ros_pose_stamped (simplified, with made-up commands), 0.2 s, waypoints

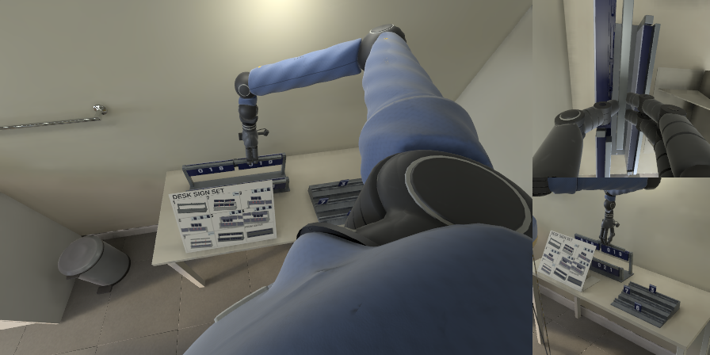R 687 -458 211, -4 5 -100, -86 51 6, 6, tips 0 -14 176, 15 15 178, -15 15 178. Base. Head -41 52. Camera 113 -59 954, 46 -40 -79, -65 -76 0
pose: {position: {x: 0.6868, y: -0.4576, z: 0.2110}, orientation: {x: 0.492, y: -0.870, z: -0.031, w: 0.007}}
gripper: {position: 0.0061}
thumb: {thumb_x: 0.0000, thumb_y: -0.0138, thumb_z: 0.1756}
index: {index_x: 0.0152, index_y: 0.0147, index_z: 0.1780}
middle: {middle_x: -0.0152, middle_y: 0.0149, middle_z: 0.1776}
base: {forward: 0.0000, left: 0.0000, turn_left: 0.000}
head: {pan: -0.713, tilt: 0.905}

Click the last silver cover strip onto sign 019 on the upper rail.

pose: {position: {x: 0.6872, y: -0.4703, z: 0.2092}, orientation: {x: 0.492, y: -0.870, z: -0.029, w: 0.008}}
gripper: {position: 0.0000}
thumb: {thumb_x: 0.0000, thumb_y: 0.0180, thumb_z: 0.1569}
index: {index_x: 0.0152, index_y: -0.0126, index_z: 0.1647}
middle: {middle_x: -0.0152, middle_y: -0.0104, middle_z: 0.1651}
base: {forward: 0.0000, left: -0.0001, turn_left: -0.001}
head: {pan: -0.710, tilt: 0.905}
